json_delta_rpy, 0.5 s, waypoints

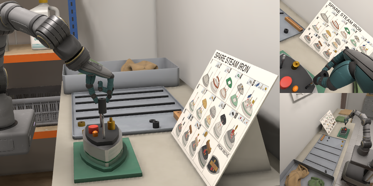R 407 -372 186, 0 16 -99, 100 1 0, 7, tips 13 26 104, 13 53 105, 5 38 52. Base. Camera 355 -1471 467, 13 96 -24, 99 -15 -4

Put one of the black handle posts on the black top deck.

{"arm": {"position": {"x": 0.0, "y": 0.0, "z": -14.0}, "rotation": {"roll": 0.3, "pitch": 0.3, "yaw": 0.0}, "grip": 0.00, "thumb": {"thumb_x": 1.0, "thumb_y": 12.7, "thumb_z": -3.9}, "index": {"index_x": 1.3, "index_y": -11.7, "index_z": -3.8}, "middle": {"middle_x": 0.0, "middle_y": 0.0, "middle_z": -0.1}}, "base": {"forward": -0.1, "left": 0.0, "turn_left": 0.0}}
